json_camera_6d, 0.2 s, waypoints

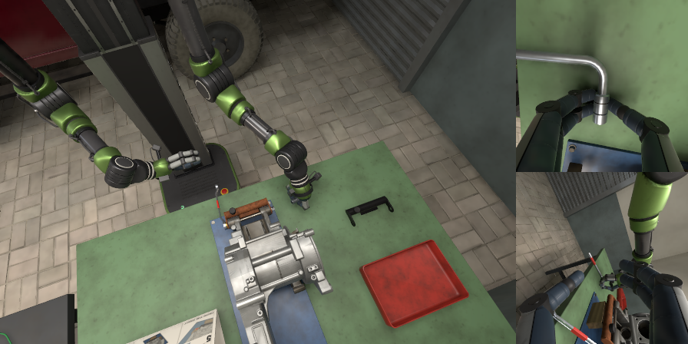R -217 -44 870, 92 -28 27, 21 -24 -95, 50, tips 0 -34 145, 12 32 146, -12 33 147. L 147 103 930, 5 44 90, 49 77 -40, 13, tips 0 14 143, 12 -16 145, -12 -15 145. Base. Camera 1682, -5 -44 -90
{"right": {"position": [-0.217, -0.044, 0.870], "rotation": [-0.328, -0.929, 0.168, 0.207, -0.245, -0.947], "gripper": 0.050, "thumb": [0.000, -0.034, 0.145], "index": [0.012, 0.032, 0.146], "middle": [-0.012, 0.033, 0.147]}, "left": {"position": [0.147, 0.103, 0.930], "rotation": [0.872, -0.457, 0.174, 0.487, 0.774, -0.405], "gripper": 0.013, "thumb": [0.000, 0.014, 0.143], "index": [0.012, -0.016, 0.145], "middle": [-0.012, -0.015, 0.145]}, "base": [0.000, 0.000, 0.000]}

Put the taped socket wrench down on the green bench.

{"right": {"position": [-0.217, -0.044, 0.870], "rotation": [-0.328, -0.929, 0.168, 0.207, -0.245, -0.947], "gripper": 0.050, "thumb": [0.000, -0.035, 0.145], "index": [0.012, 0.033, 0.146], "middle": [-0.012, 0.033, 0.147]}, "left": {"position": [0.147, 0.104, 0.930], "rotation": [0.872, -0.457, 0.174, 0.487, 0.774, -0.404], "gripper": 0.000, "thumb": [0.000, -0.006, 0.134], "index": [0.012, 0.006, 0.135], "middle": [-0.012, 0.004, 0.136]}, "base": [0.000, 0.000, -0.001]}
